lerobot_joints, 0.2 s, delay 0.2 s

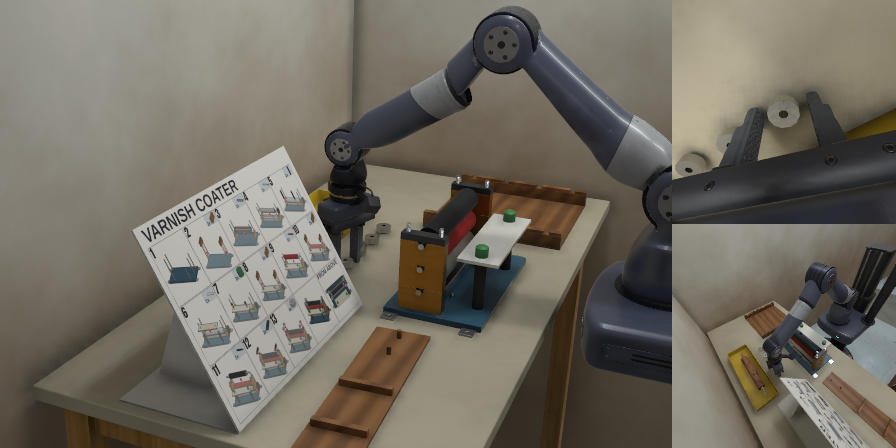R joints -2 58 64 0 57 21, 624 26 14, 1 0 -100, 31 95 1, 46. Torso joints 475. Base. Camera 14 1480 705, 37 -85 -37, -92 -40 2
{"j1.pos": -2.5, "j2.pos": 58.4, "j3.pos": 64.1, "j4.pos": 0.3, "j5.pos": 57.1, "j6.pos": 20.6, "grip.pos": 42, "t1.pos": 475.4, "forward.pos": 0.0, "left.pos": 0.0, "turn_left.pos": 0.0}

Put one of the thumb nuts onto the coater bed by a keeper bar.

{"j1.pos": -2.5, "j2.pos": 58.4, "j3.pos": 64.1, "j4.pos": 0.3, "j5.pos": 57.1, "j6.pos": 20.6, "grip.pos": 5, "t1.pos": 475.4, "forward.pos": -0.1, "left.pos": 0.1, "turn_left.pos": 0.0}
